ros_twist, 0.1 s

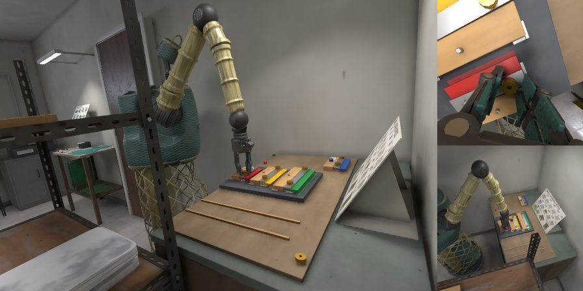R 491 -420 82, 0 0 -100, -94 -34 0, 32. Camera 563 -1425 404, -17 97 -19, 98 15 -12

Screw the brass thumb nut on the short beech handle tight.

twist: {linear: {x: 0.001, y: -0.002, z: 0.005}, angular: {x: 0.00, y: 0.00, z: 2.09}}
gripper: {position: 0.032}
